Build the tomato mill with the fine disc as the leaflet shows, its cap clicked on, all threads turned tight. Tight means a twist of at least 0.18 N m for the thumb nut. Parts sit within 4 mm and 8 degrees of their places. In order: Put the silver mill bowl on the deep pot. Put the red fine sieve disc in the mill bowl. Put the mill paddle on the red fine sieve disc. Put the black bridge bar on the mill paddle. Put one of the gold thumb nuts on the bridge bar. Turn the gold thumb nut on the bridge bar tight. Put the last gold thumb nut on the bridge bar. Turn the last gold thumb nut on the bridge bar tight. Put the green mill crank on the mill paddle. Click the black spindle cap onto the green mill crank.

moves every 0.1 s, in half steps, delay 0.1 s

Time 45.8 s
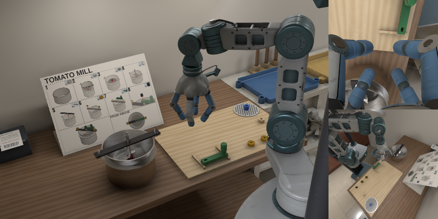C531 R519669515499600500477500403049t500466658i534500658m500533657r467500657e585594488

R628522534
R626528534
R622540531
R616552530
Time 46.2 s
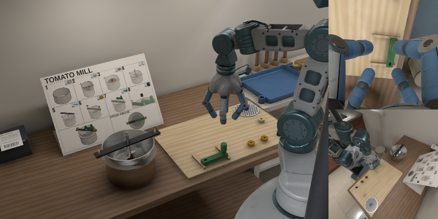C531 R545673523499600500478500402049t500466658i534500658m500533657r467500657e603594481

R599568526
R573580520
R544578512
R519562506e492494527
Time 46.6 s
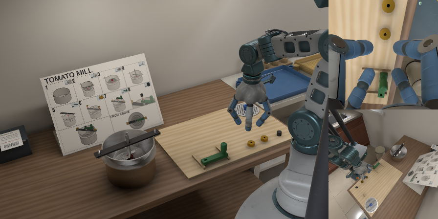C531 R566687528500600500478500402049t500466658i534500658m500533657r467500657e609594477

R506540501e497496524
R500518500
R498504500500498500500
hold
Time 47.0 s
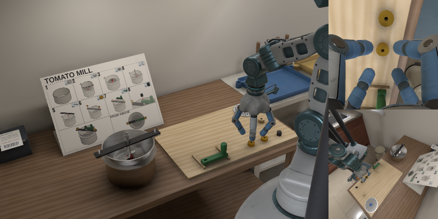C531 R569697529500600500478500402049t500466658i534500658m500533657r467500657e608594481

hold
R500514500
R498530500
R498540502e490502525
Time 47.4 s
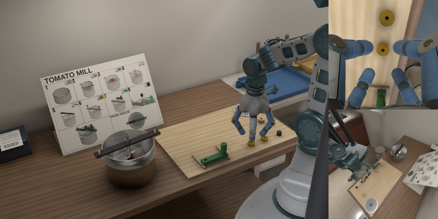C531 R569697529500600500479500402049t500466658i534500658m500533657r467500657e607594482

R500542500e490504526
R502536498e489504522
R498528500e491504514
R498516500e496502509
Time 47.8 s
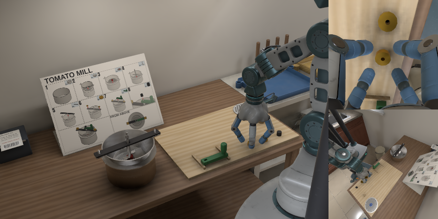C531 R569706529501600500479500402049t500466658i534500658m500533657r467500657e605594487

Re500500502
hold
hold
R500500500
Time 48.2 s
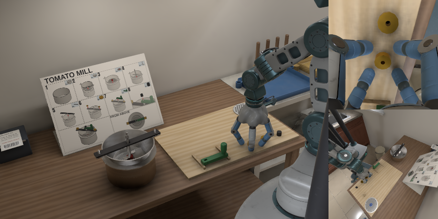C531 R568708529500600500479500402049t500466658i534500658m500533657r467500657e604594488

Rt500505500i495500500m500495500r505500500
hold
Rt500505500i495500500m500495500r505500500
Rt500505500i495500500m500495500r505500500
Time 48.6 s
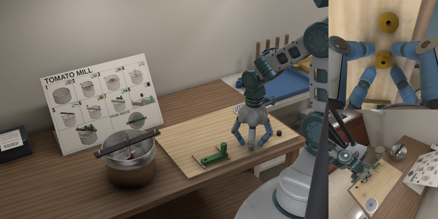C531 R568708529500600500479500402040t500470658i530500658m500530657r470500657e604595488

Rt500505500i495500500m500495500r505500500
Rt500505500i495500500m500495500r505500500
Rt500505500i495500500m500495500r505500500
Rt500505500i495500500m500495500r505500500
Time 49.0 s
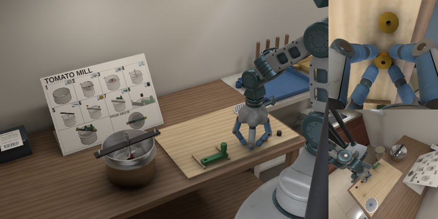C531 R568708529500600500479500402029t500476658i524500658m500524657r476500657e604595488

Rt500506500i495500500m500495500r505500500
Rt500501500i495500500m500499500r502500500
Rt500504498i494500497m500494497r506500497
Rt500509495i486500493m500485493r514500493
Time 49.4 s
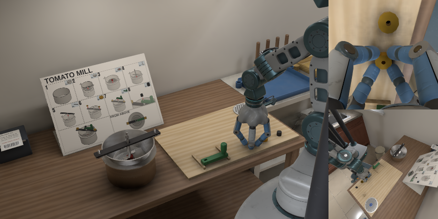C531 R568708529500600500479500402024t500479658i521500658m500522658r479500658e604594488

Rt500515492i479500488m500478488r522500488
Rt500515492i478500487m500477487r522500487
R500486500t500514493i479500488m500478488r521500488
R500464500
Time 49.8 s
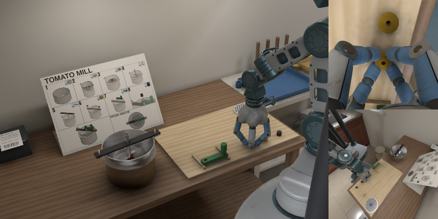C531 R568708529500600500479500402020t500481657i519500657m500520657r481500657e604595489

R494432499
R486404497500498500500
R471388492500492500500
R450384485500488500500
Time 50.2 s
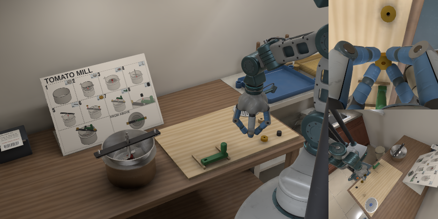C531 R566692528500600500480500402020t500481657i519500657m500520657r481500657e609594482

R425394477498482500500
R402412470498476500500
R385436464498472500500
R376458460500468500500
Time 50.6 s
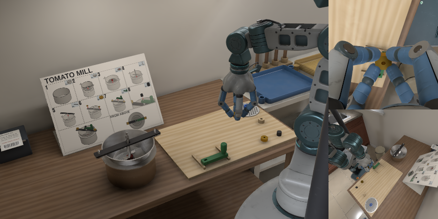C531 R550672523500600500494500400020t500481657i519500657m500520657r481500657e609594481

R370474459500468500500
R368486456498468500500
R368494456498468500500
R370496459500466500500
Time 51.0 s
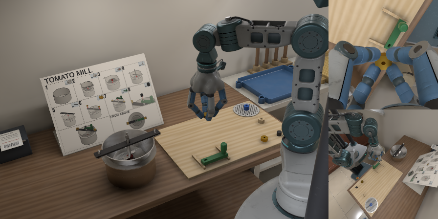C531 R523666514501600500517500401020t500481657i519500657m500520657r481500657e593594488

R370494459500466502500
R370494459500468502500
R370496459500468502500
R370496457502468502500
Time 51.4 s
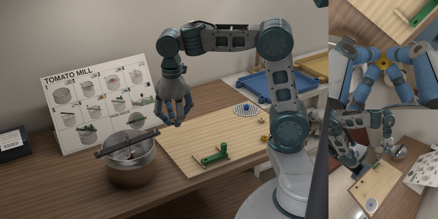C531 R496665505501600500540499408020t500481657i519500657m500520657r481500657e569596491

R370494457502468502500e383534492
R370494457500468502500
R372498459500468502500
R370500459500468502500
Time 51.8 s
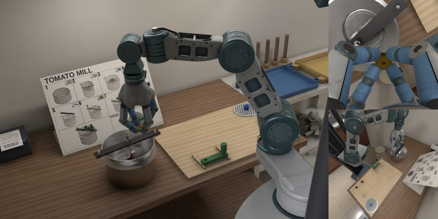C531 R469664496501600500560499420020t500481657i519500657m500520657r481500657e544602490

R376504460502470502500e379536465
R387508465500472502500
R410514472500478502500
R442524483500486502500
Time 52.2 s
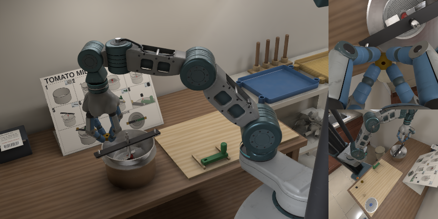C531 R445666488501600500576499435020t500481657i519500657m500520657r481500657e518610483

R471522494500492502500
R490512500
Re503480497
Re506476499
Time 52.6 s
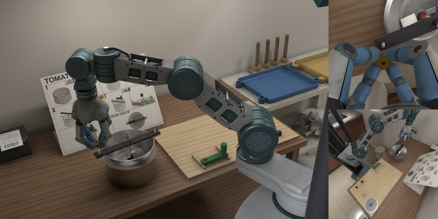C531 R439669486501600500579499439020t500481657i519500657m500520657r481500657e509616481

Re504476499
Re504476499
Re502478498
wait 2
R502502502500496500500
R501506504500490500500t500513493i479501488m499478487r521501488
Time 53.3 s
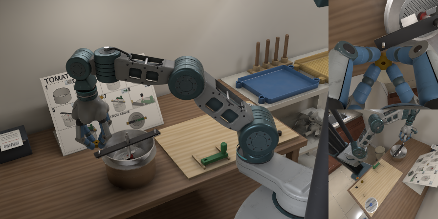C531 R439669486500600500579500439020t500481657i519500657m500520657r481500657e510616481

R499508506500484500500
R499508506500482500500
R499508506500480500500
R501510506500480500500
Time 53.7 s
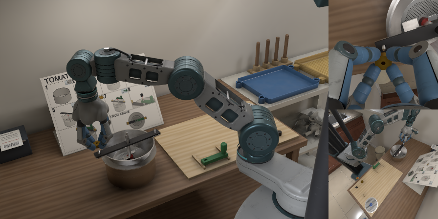C531 R438671487500600500585500447019t500481657i519500657m500520657r481500657e510616482

R500510508500480500500e496500518
R499510506500482500500
R501512506500484502500
R502512502500488502500
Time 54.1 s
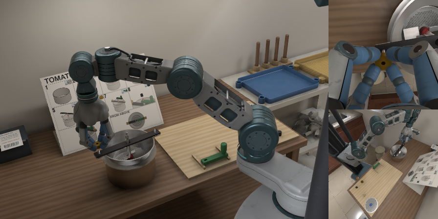C531 R438673489500600500591500459019t500481657i519500657m500520657r481500657e509617484

R502510502
R500512502
R498512500
R500510500
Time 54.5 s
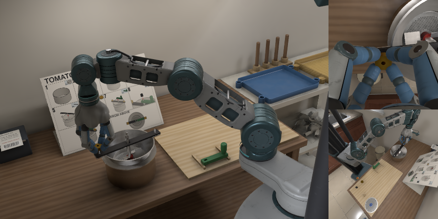C531 R438675489500600500593500464019t500481657i519500657m500520657r481500657e509620486

R500512502
R500508500
R502504500t500513494i479501488m499478488r521501488
hold
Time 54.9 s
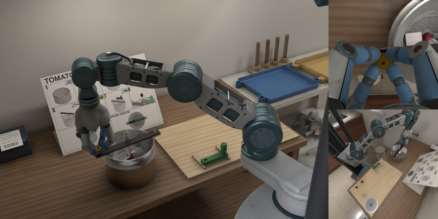C531 R438677489500600500593500464019t500481657i519500657m500520657r481500657e509622487

R500502500
R500500500
Ri479501488m499478488r521501488
Ri479501488m499478488r521501488
Ri479501488m499478488r521501488
R500502500i479501488m499478488r521501488
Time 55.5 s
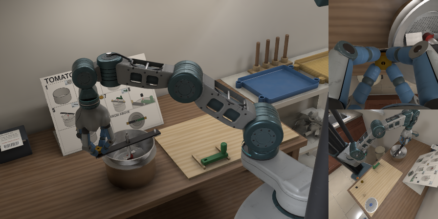C531 R438678489500600500593500464020t500481657i519500657m500519657r481500657e509622487

R500504500i479501488m499478488r521501488
Ri479501488m499478488r521501488
R500500500i479501488m499478488r521501488
Ri479501488m499478488r521501488
Ri479501488m499478488r521501488
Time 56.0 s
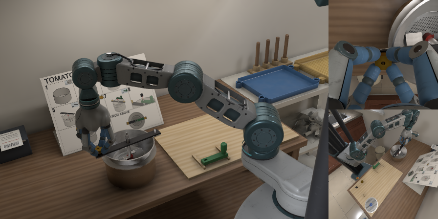C531 R438678489499600500593501464020t500481657i519500657m500519657r481500657e509622487

Ri479501488m498478488r521501488
Ri479501488m498478488r521501488
Ri479501488m498478488r521501488
Ri479501488m498478488r521501488
R500500500500516500500t500515493i476501486m498475486r524501486
R500500500500542500500t500515492i475501485m498474485r525501485
R500500500500572500500i475501485m498474485r525501485
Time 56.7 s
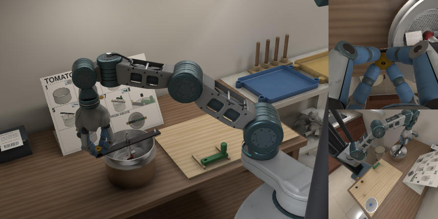C531 R438678489500600500590500457019t500481657i519500657m500519657r481500657e509622487

R500500500500598500500i475501485m498474485r525501485e503472476
R500500500500612500500i475501485m498474485r525501485e504464472
R500500500500616498500i475501485m498474484r525501485e499480485
R500500502500616500500i475501485m498474485
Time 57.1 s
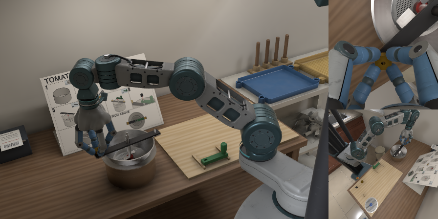C531 R438678489500600500540500408019t500481657i519500657m500519657r481500657e510618484

R500500500500616500500i475501485m498474485r525501485
R500500498500616500500i475501485m498474485
R500500498500616500500i475501485m498474485r525501485
R500500500500616500500i475501485m498474485r525501485
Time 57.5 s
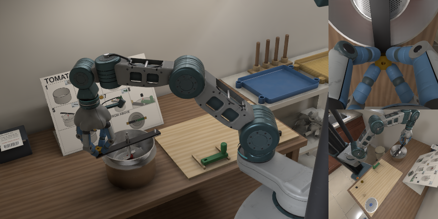C531 R438678489500600500459500409019t500481657i519500657m500519657r481500657e510616483

R500500500500616500500i475501485m498474485r525501485
R500500500500616500500i475501485m498474485r525501485
R500500500500616500500i475501485m498474485r525501485
R500500500500616500500i475501485m498474485r525501485
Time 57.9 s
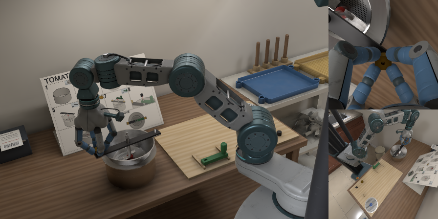C531 R438678489500600500405500470019t500481657i519500657m500519657r481500657e510614482

R500500500500616500500i475501485m498474485r525501485
R500500500500616500500i475501485m498474485r525501485
R500500500500616500500i475501485m498474485r525501485
R500500500500616500500i475501485m498474485r525501485
